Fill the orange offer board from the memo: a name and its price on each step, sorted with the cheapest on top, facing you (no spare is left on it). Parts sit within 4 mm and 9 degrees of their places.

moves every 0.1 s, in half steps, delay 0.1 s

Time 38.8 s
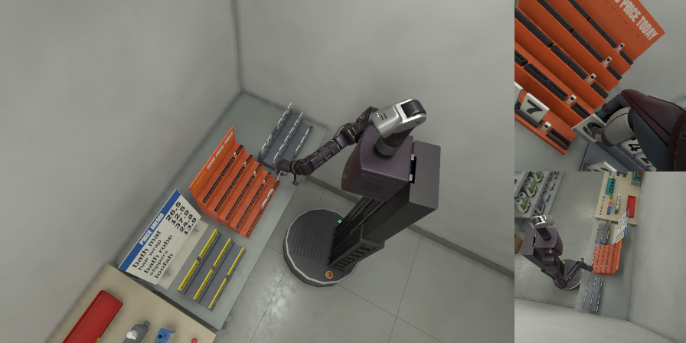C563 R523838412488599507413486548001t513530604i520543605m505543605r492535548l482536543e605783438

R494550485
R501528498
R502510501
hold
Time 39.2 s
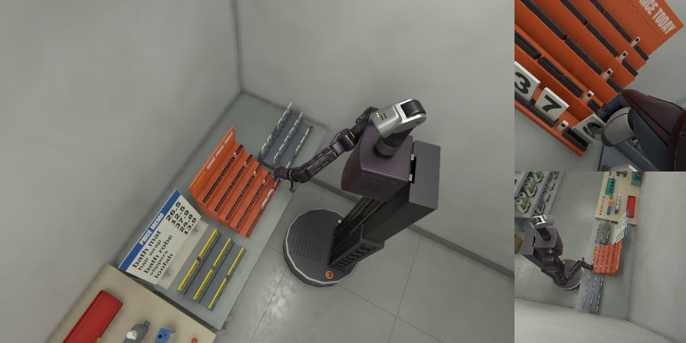C563 R521847409488599507413486548001t513530604i520543605m505543605r491535547l482536543e601786431

hold
R496500499499500496500
R494502500497500489500
R493504502498502487500
R496508501
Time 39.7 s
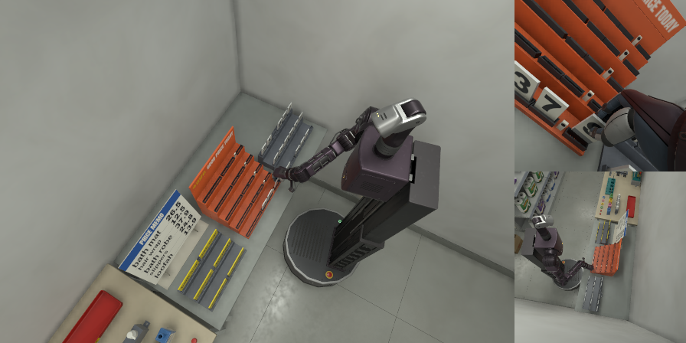C563 R521847409493600506413491548001t513530604i520543605m505543605r491535547l482536543e599786431

R499510497499500497500
R499510497
R501512498
R501512498
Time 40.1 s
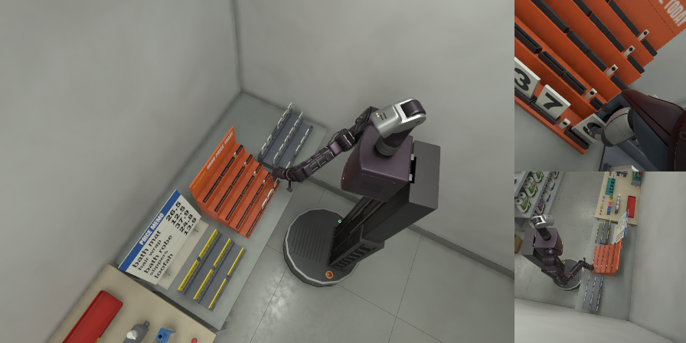C563 R521849409495600505413493549001t513530604i520543605m505543605r491535547l482536543e599786431

R501512498
R499512497
R498512499
R498512499
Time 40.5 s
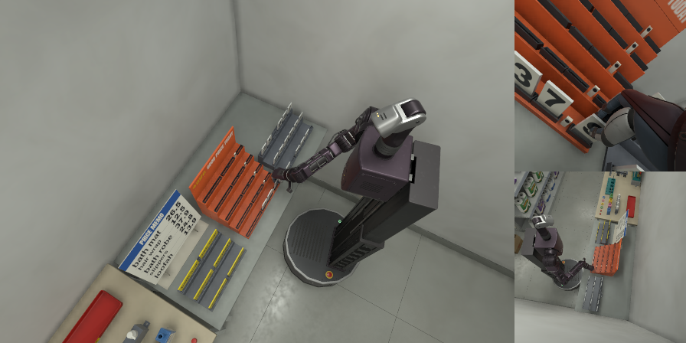C563 R521852409495600505413493549001t513530604i520543605m505543605r491535547l482536543e598787429

R501512498
hold
R501502498
hold
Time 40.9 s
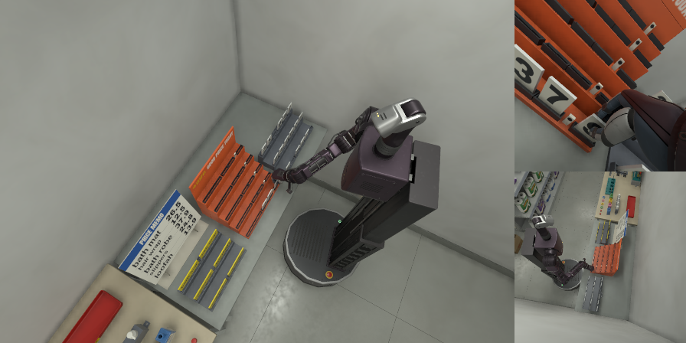C563 R521854409495600505413493549001t513530604i520543605m505543605r491535547l482536543e598787429

hold
Rt500506499i499497499m500497499
R499498497t500501500i500499500m500499500
Rt500498500i500502500m500502500
R499494497t500496500i500504500m500504500
R499480497t500493500i500511500m500512500r500500501l500499501
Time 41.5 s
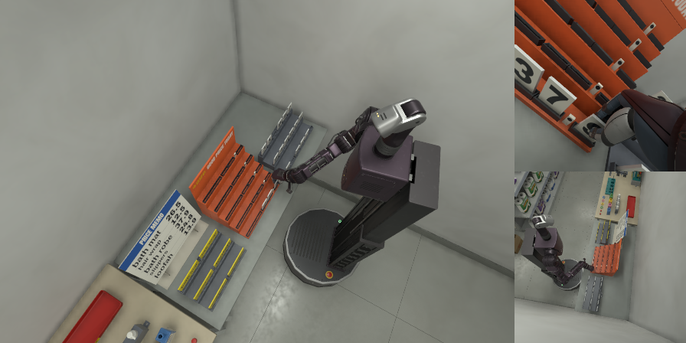C563 R521853409495600505413493549004t513528605i521544606m505544606r491535547l482536543e598787429

R500462500t500490500i500514500m500514500r500498503l500498504e503494518
R500438500t500495500r500499505l500499503e506490527
R504424506501500503500r500499503l501499504e511488531
R524442529501500504500r500500502l500500502e532482542
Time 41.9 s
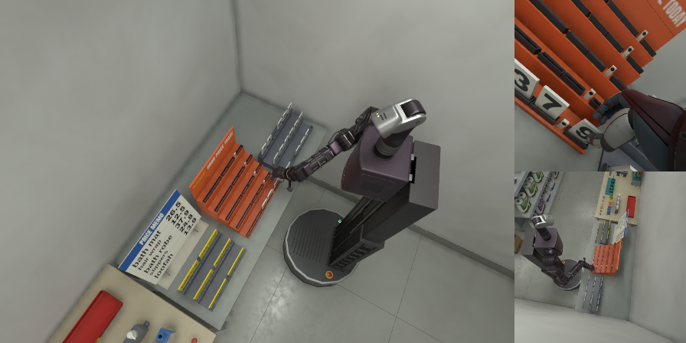C563 R521846410495600505413493549025t513520605i520556606m505557606r491534550l481534546e599786432

R544472557502500507500r500500502e553472557
R557496576502500507500l500500501
R558508578503500505500r500500502
R554518573503498505500l501500501
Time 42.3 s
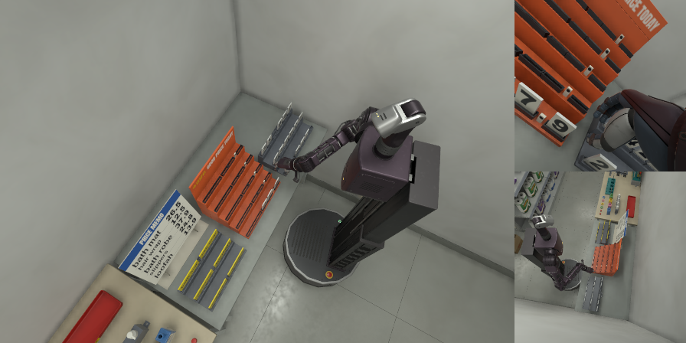C563 R528838420490599506413489549026t513520605i520558606m505559606r491534553l481534548e608781442

R545524561r500500502
R526530536
R510532514l500500501
R500522500
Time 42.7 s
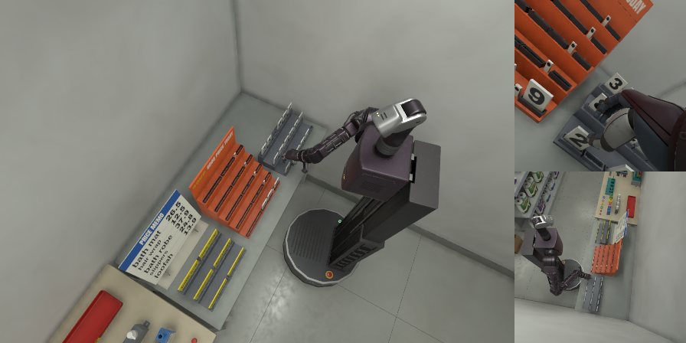C563 R537843432488599507413486548026t513520605i520558606m505559606r491534555l482534549e617775449

Rl500499501
hold
hold
hold
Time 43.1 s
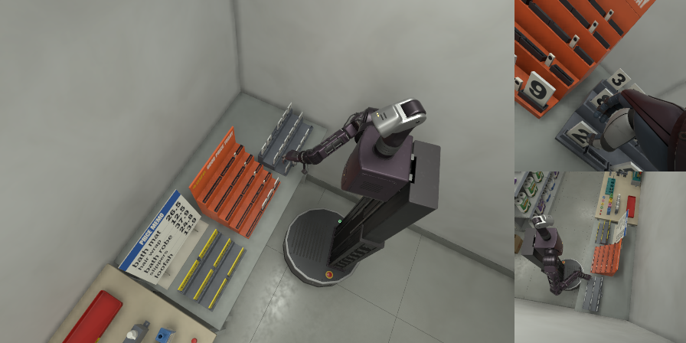C563 R537846433488599507413486548026t513520605i520558606m505559606r491534555l482533550e617776448

hold
hold
R499514497499500502500t500506500i499494500m500494500
R501530498
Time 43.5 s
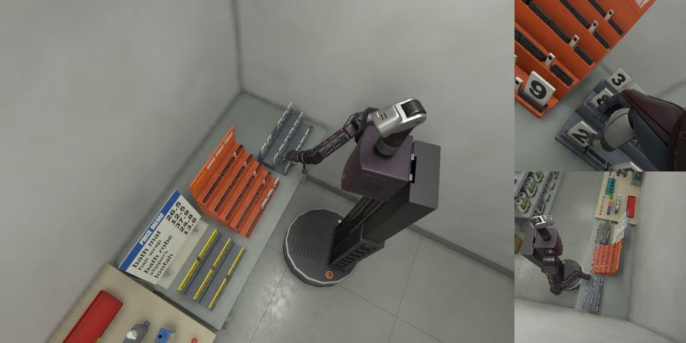C563 R537846433488599507413486548026t513520605i520558606m505559606r491534555l482533550e617776447

R501542498i500494500m500494500e490512484
R501542498t500505500i500494500m500494500e489512484
R499526497t500505500i500494500m500494500e493510489
R498510499t500505500i500493500m500494500e497504495
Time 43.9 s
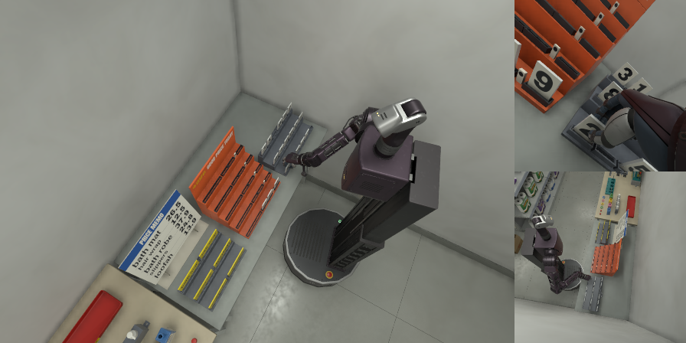C563 R538854432487599507413486548011t513527605i520550606m505551606r491534555l482533550e615778444

R498502499500502500500t500505500i500493500m500494500e498500499
Rt500505500m500494500
Rt500502499m500499499
Rt501507497i499496498m500498498r500500499l501500499
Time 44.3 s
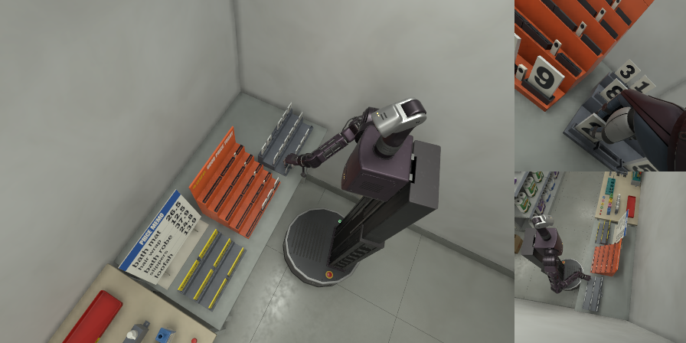C563 R537854432487599507414486549002t513530605i520545606m505545606r491534555l482533550e615779444

Rt501511496i498495498m500497497r500500497l501500498
hold
Ri499494498m500496498l501500498
R501496498m500495498r500500498l501500498
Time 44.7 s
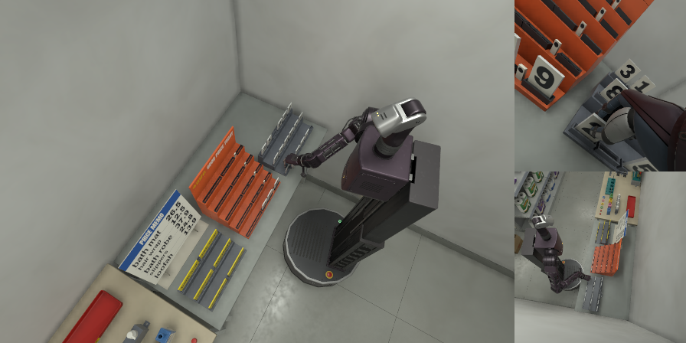C563 R537855433487599507414486549001t513531604i520545606m505545605r491534553l482533548e615779444

R501480498r500500498
R499458497
R499428497r500500498l500500498
R494408494
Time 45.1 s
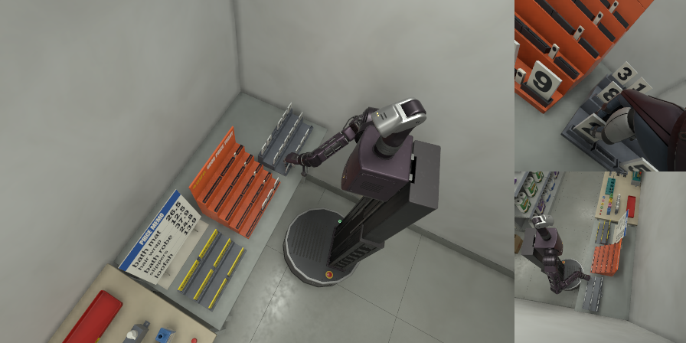C563 R538851432487599507414486549001t513531604i521544606m506545605r492534551l483533546e616777446

R475412475
R453432451i498494498r500501498l500501498e463512496
R436458432
R427480423
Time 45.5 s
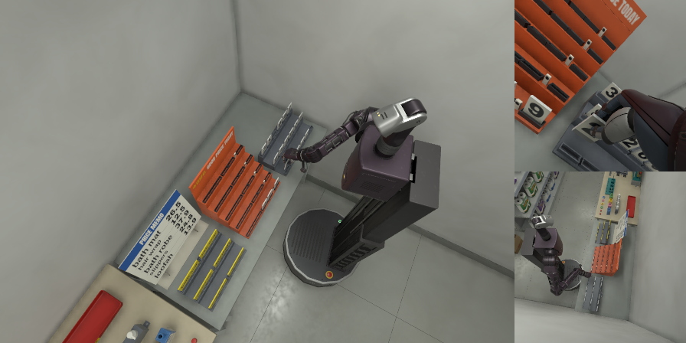C563 R533834428487599507414486549001t513531605i521544606m506545605r492534549l482533544e614775449

R421490419
R421494419t502510497r500501499l500501499
R421492419
R425492420e441530405
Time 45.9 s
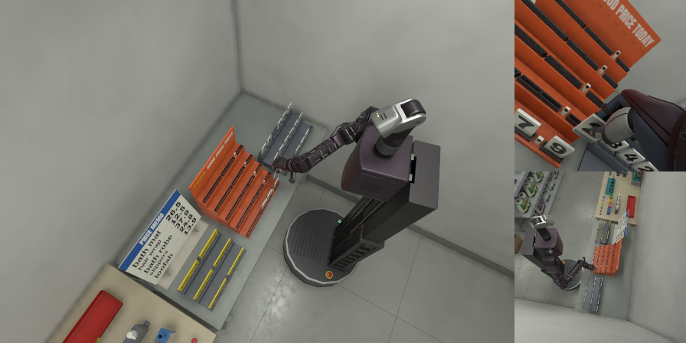C563 R518831412488599507414486549001t513531605i521544606m506545605r492535548l482534543e599784436

R426492418e444524395
R426494418
R425498422
R432504431
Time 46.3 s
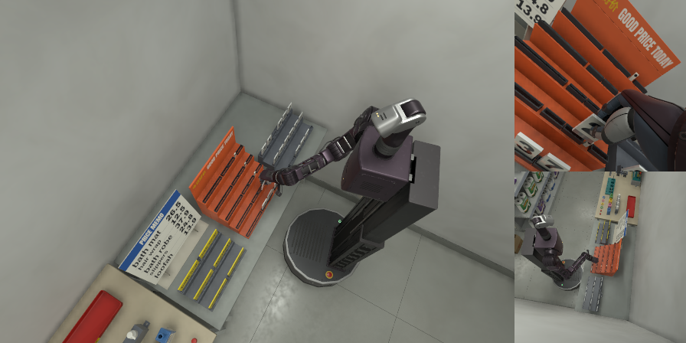C563 R500829393488599507414486549001t513531605i521544606m506545605r492535547l482535542e582788413

R458518456
R485530480
R501524498
hold
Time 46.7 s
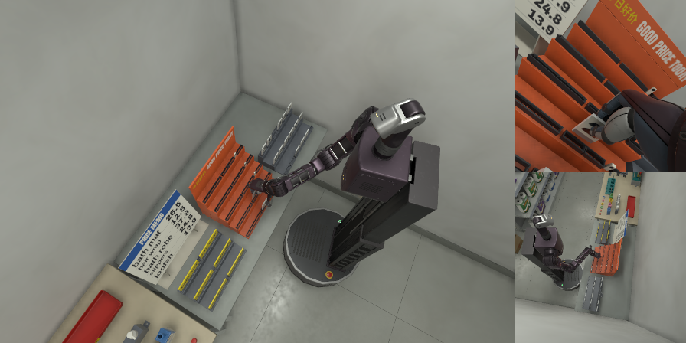C563 R492833386488599507414486549001t513531605i521544606m506545605r492535547l482535542e577787407

hold
R501500498
hold
R499502497497504497500
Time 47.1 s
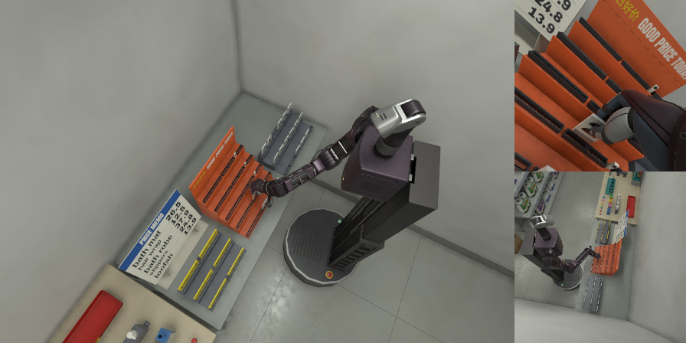C563 R493834386487599507414486549001t513531605i521544606m506545605r492535547l482535542e577787407

R497504501492510493500
R497506501492512491500
R498510499
R498512499
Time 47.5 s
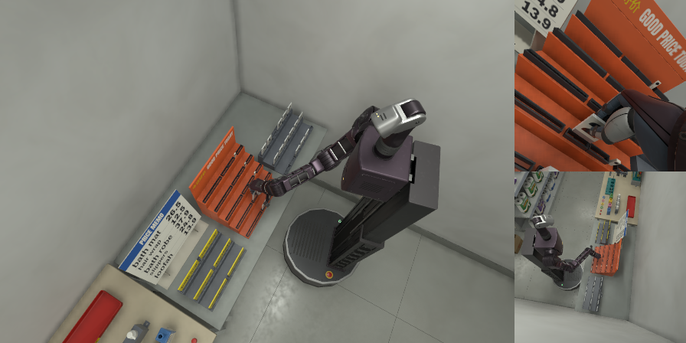C563 R492835386491600503416491553001t513531605i521544606m506545605r492535547l482535542e576787405

R500512500
R501510498
R501512498
R501512498
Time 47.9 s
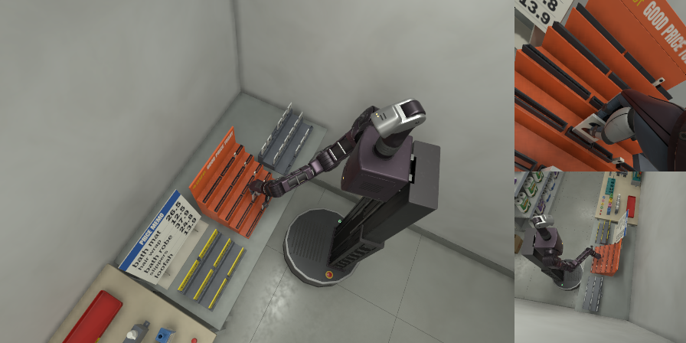C563 R492837386492600503416492554001t513531605i521544606m506545605r492535547l482535542e575786405

R500512500
R501512498t503510497m499496499r499501499
R501512498
R501510498
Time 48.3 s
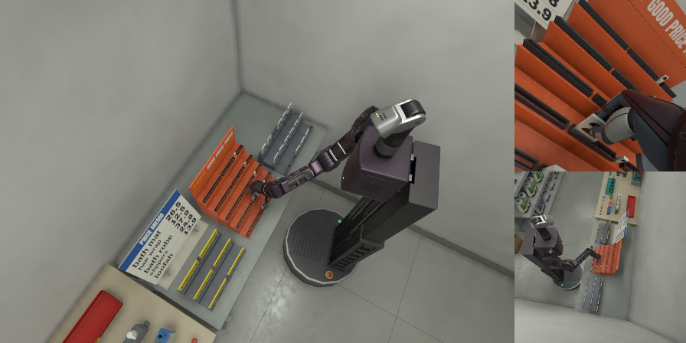C563 R492840386492600503416492554001t513531605i521544606m505545606r492535547l482535542e575786404

R500508500
hold
hold
R501500498t502509497i498495498m500497498
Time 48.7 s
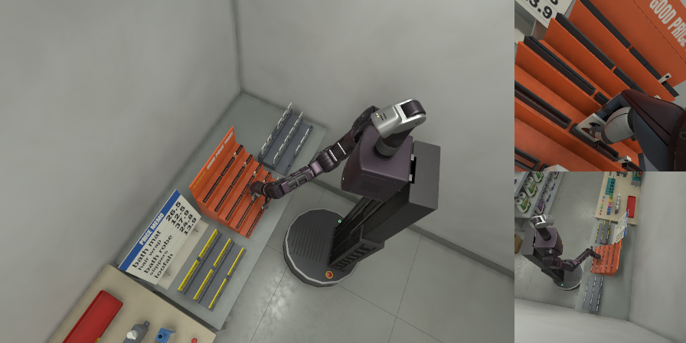C563 R492841386492600503416492554001t514531605i521544606m505545606r491536547l482535542e575786404

Rt501504499i499498499m500499499
Rt500499500i500501500m500501500
R500494500t500497500i500503500m500503500
R500476500t500495500i500505500m500505500
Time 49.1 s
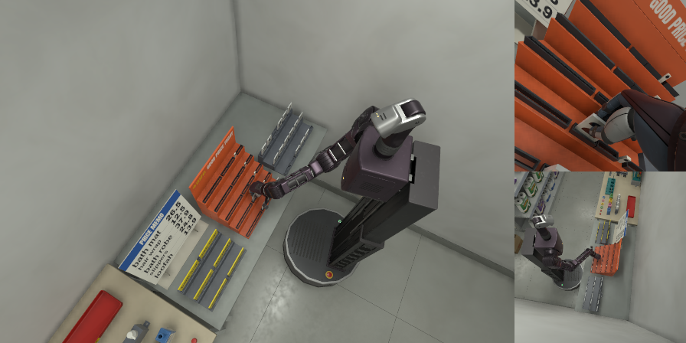C563 R492841386492600503416492554002t513530605i521545606m505546606r491536547l482535542e575786404

R502454501t500487500i499511499m500513500r500499503l500498502
R506432508t500491500i500513500m500511500l500498504e507502523
R513424523t499495500i500509500r500499506l500499503
R530444556i500504500r500499504l501500505
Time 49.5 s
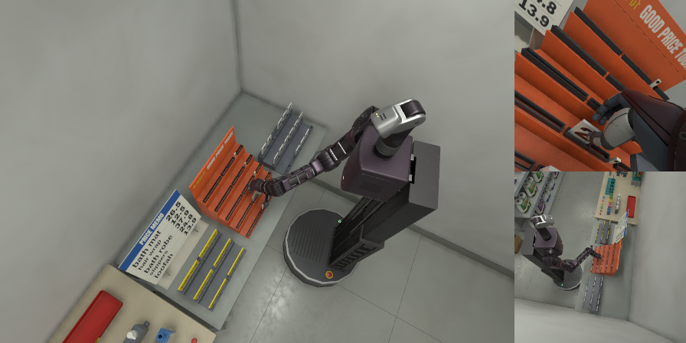C563 R493830387492600503416492554025t513520605i520557606m505558606r491535549l481533545e577787408

R546476585500500500500r500500503
R554496598r500500502
R555504601502498501500e573502564
R555506601504496501500r500500501l500500501e577496561
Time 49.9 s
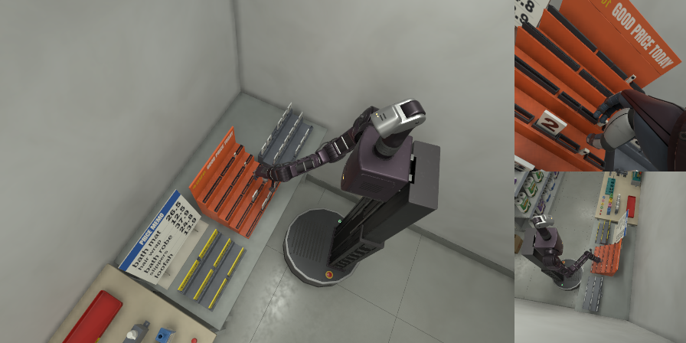C563 R501825402492600503416492554027t513520605i520559606m505559606r491535553l482533549e585788419

R555506601r500500501e575488567
R554506598501498503500e568478573
R554508598501498503500r500499501e566470575
R554508598502498501500
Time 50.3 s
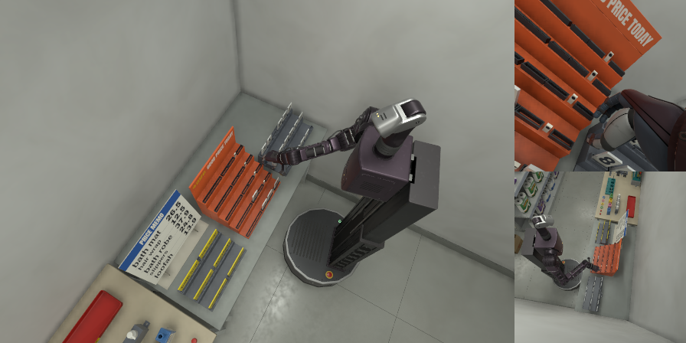C563 R512826423491599504415490552027t512520605i520559606m505559606r491535555l482533550e600786432

R554506598502498501500
R552506597504498501500
R552506597504496501500
R554508598
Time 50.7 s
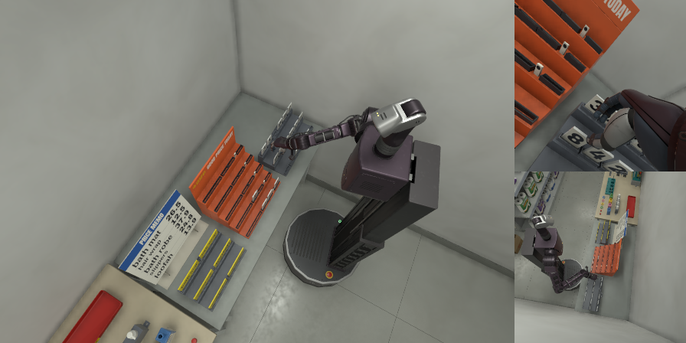C563 R525828446489599506414488550027t512520605i520559606m505559606r491534555l482533550e616775449

R554508598502498501500e546438558
R554508598501498503500
R554508598
R553510595
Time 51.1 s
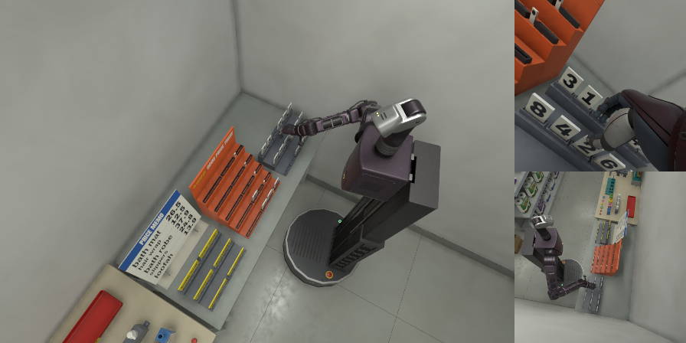C563 R536830467488599506413486548027t512520605i520559606m505559606r491534555l482533550e625762460

R547514587
R530526556
R511532523
R500524500
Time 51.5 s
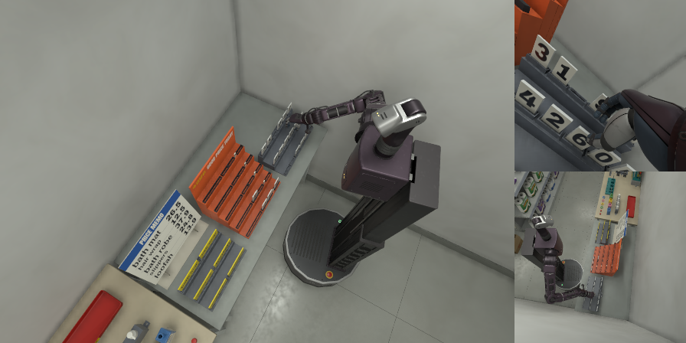C563 R544834482488599506413486548027t512520605i520559606m505559606r491534555l482533550e626759462

hold
hold
R501500498
hold
R501508498t500507500i500494500m500494500
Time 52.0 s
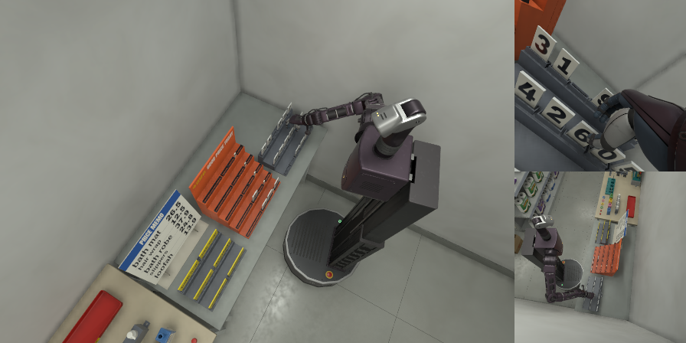C563 R544836482488599506413486548027t512520605i520559606m505559606r491534555l482533550e626760461

R499522497
R499534497i500494500m500494500
R498540499t500506500i500494500m500494500
R498534499502498501500t500506500i500494500m500494500
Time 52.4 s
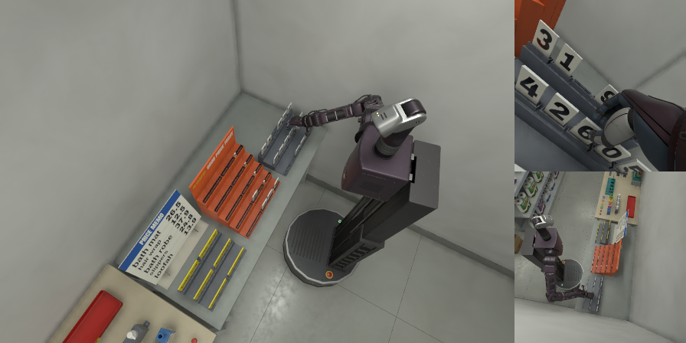C563 R544840482488599506413486548015t513526605i520553606m505553606r491534555l482533550e625763460

R499518497t500506499i500494499m500494499
Rt500506499i500493499m500494499
Rt500506500m500494500
Rt500503499i499499500m500499499
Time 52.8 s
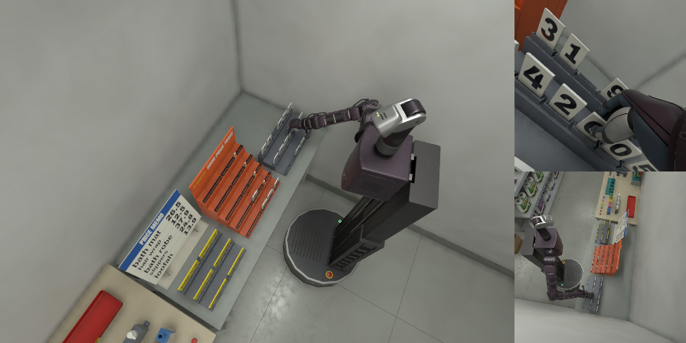C563 R544845482488599507413486547002t513531605i521546606m505546606r491534555l482533550e623766457

Rt501508497i498498499m500498498r500500498l500500499
Rt501511495i498497498m500497497l501500498
Rt501510496r500500497
R498500499t501510497i499494498m500494498l501500498
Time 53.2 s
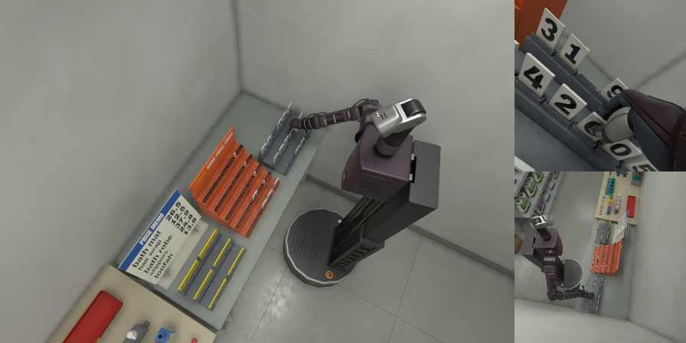C563 R544845482488599507413486547001t513533604i520546606m505546605r491534554l482533549e623766457

Rr500500498l501500498
R501488498r500500498l500500498
R501466498
R500438500i499495498r500500498l500500498
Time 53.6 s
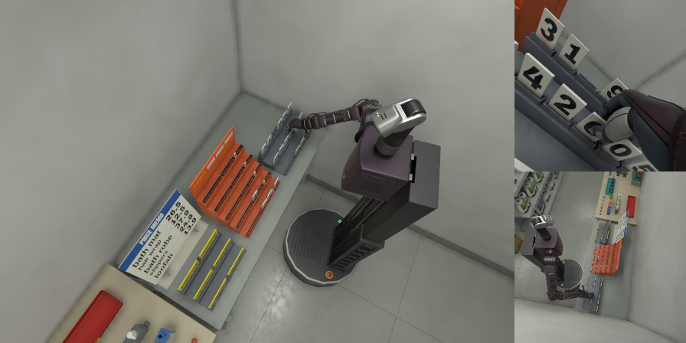C563 R544843482488599507413486547001t513532605i520546605m506546606r492533551l482533546e624764459

R498410499
R496392492r500501498l500501498e520420549
R492388480e513416549
R480406460
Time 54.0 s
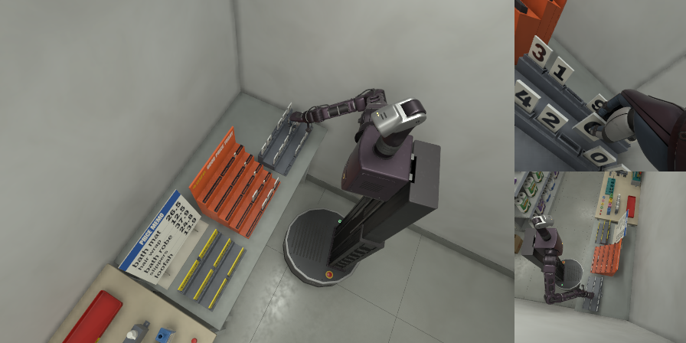C563 R544827482488599507413486548001t512532605i520545605m506546606r492534550l482533544e628754465

R465436434i499496499r500501498l500501499
R453470413
R448502403
R446518398500500500500
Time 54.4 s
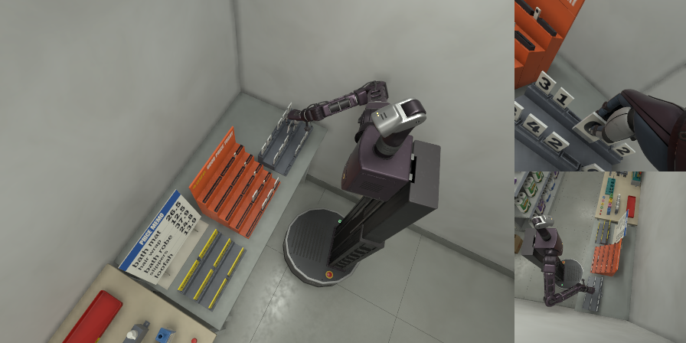C563 R538813470488599507413486548001t513532605i520546606m506546606r492535547l482535543e627751467

R446522396
R446522398
R446522398e443570437
R447522398e442562434
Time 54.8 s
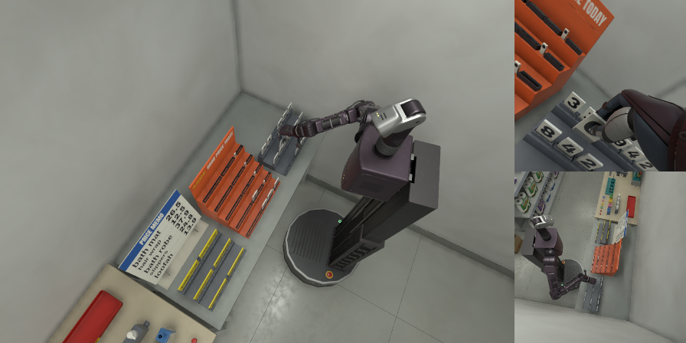C563 R527817449488599507413486548001t513532605i520546606m506546606r492535547l482535543e617770455

R447522398e441556430
R447522398
R447522398
R448522396
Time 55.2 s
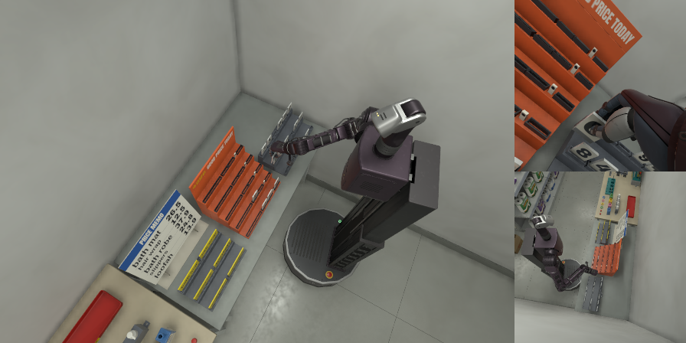C563 R516822429488599507413486548001t513532605i520546606m506546606r492535547l482535543e605782441

R448522396
R449524401e439518423
R452526404e442510428
R462532424e454506441
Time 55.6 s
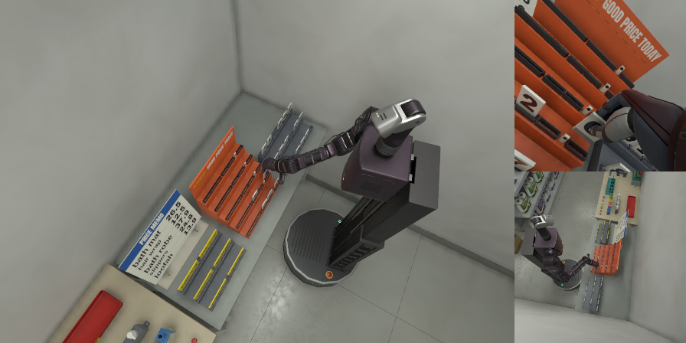C563 R505827408488599507413486548001t513532605i520546606m506546606r492535547l482535543e593788424

R480538458e476502465
R496532488
R500516500
hold
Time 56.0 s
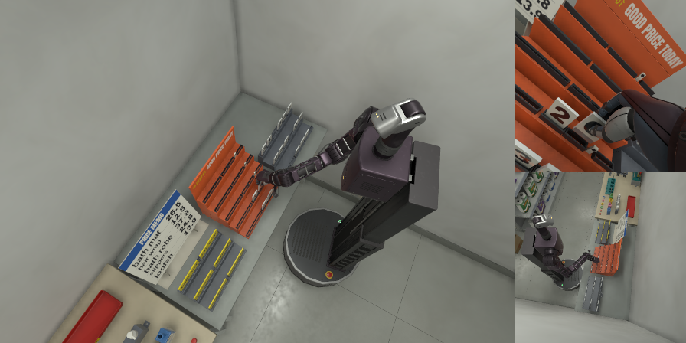C563 R500834398488599507413486548001t513532605i520546606m506546606r492535547l482535543e587789415

hold
hold
hold
R498500499495500496500
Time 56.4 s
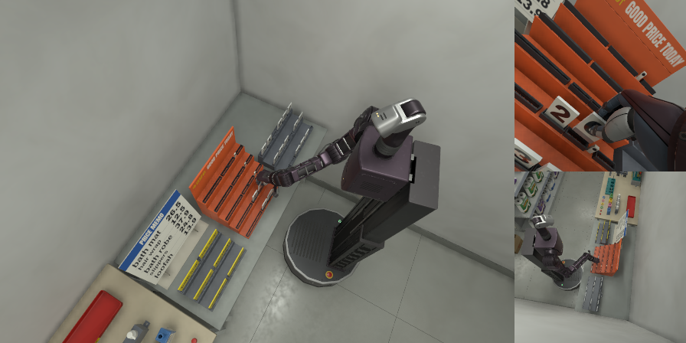C563 R500834398488599507413486548001t513532605i520546606m506546606r492535547l482535543e587789415

R496502501491500495500
R496506501
R498510499
R501512498501500498500
